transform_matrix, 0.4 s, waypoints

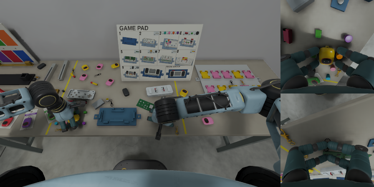R 342 -99 778, 28 -8 -96, 28 96 0, 0, tips 18 -6 108, 19 7 108, -19 6 109, -19 -6 109. L 339 310 777, 1 1 -100, -96 -29 -1, 36, tips 19 28 112, 19 -24 111, -19 -27 112, -19 27 112. Base. Head 0 56. Camera 122 -4 1321, 56 0 -83, 0 -100 0
right matrix: -0.919 0.280 0.277 0.342 0.269 0.960 -0.078 -0.099 -0.288 0.003 -0.958 0.778; gripper: 0.000; thumb: 0.018 -0.006 0.108; index: 0.019 0.007 0.108; middle: -0.019 0.006 0.109; ring: -0.019 -0.006 0.109
left matrix: 0.286 -0.958 0.009 0.339 -0.958 -0.286 0.005 0.310 -0.002 -0.010 -1.000 0.777; gripper: 0.036; thumb: 0.019 0.028 0.112; index: 0.019 -0.024 0.111; middle: -0.019 -0.027 0.112; ring: -0.019 0.027 0.112
base: 0.000 0.000 0.000
head: 0.001 0.979

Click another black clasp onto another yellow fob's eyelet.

right matrix: -0.914 0.295 0.278 0.342 0.283 0.955 -0.085 -0.099 -0.291 0.001 -0.957 0.776; thumb: 0.018 -0.005 0.108; index: 0.019 0.004 0.106; middle: -0.019 0.003 0.106; ring: -0.019 -0.002 0.107
left matrix: 0.309 -0.951 0.007 0.341 -0.951 -0.309 0.001 0.322 0.001 -0.007 -1.000 0.775; gripper: 0.043; index: 0.019 -0.033 0.112; middle: -0.019 -0.026 0.111; ring: -0.019 0.026 0.111
base: 0.001 -0.001 0.000
head: -0.001 0.977
